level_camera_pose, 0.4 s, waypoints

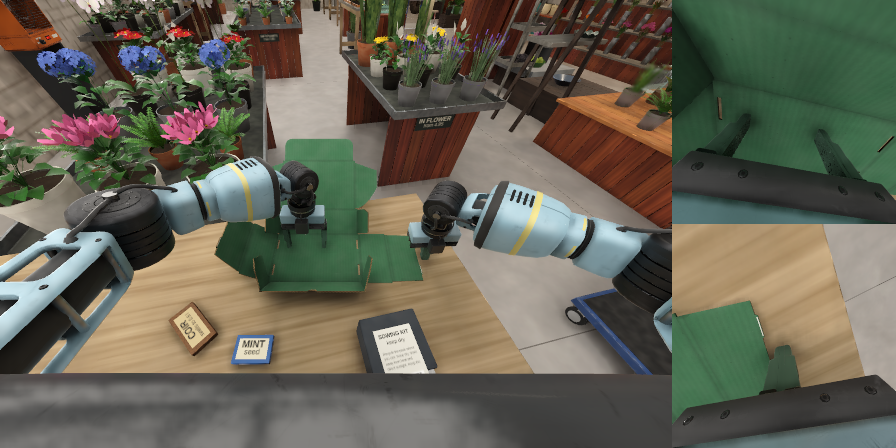R 250 537 340, 11 99 1, 99 -11 -2, 0. L -85 534 378, 0 99 -16, 100 0 0, 90. Base. Head 0 50. Camera 550, 0 76 65, 100 0 0
R563634335511599501599489498000 L479633345500599484600500500090 B500500500 E500500

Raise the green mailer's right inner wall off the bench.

R559634335510599501599490498000 L479636344500599484600500500090 E500499
